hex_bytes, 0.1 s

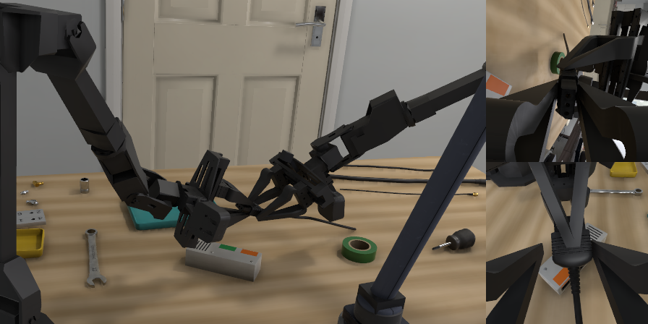R 60 431 865, -76 53 -39, -45 1 89, 41. L 43 426 859, 83 33 44, 29 -94 16, 14. Camera 535, 3 37 93, 100 -8 0

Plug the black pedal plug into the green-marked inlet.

8008008008008008009E3800800800800800800F0F
